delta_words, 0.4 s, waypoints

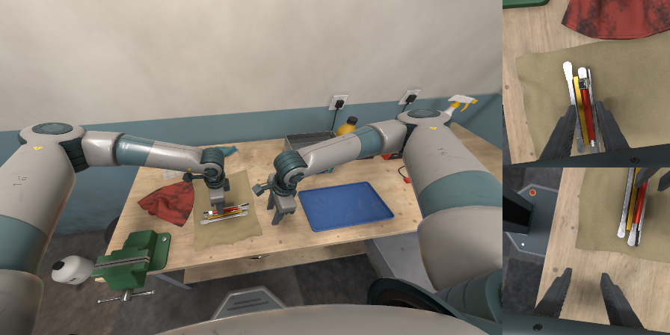R 80 580 283, -8 100 -2, -22 0 98, 51. L -128 616 335, -5 100 -1, -22 0 98, 35. Base. Head -8 48. Camera 1576, 0 75 67, 100 0 0

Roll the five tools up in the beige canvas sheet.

R left 15 down 7 near 6 tipaway 1 tipright 3 close 3 L left 34 up 17 near 42 tipright 1 open 6 B500500500
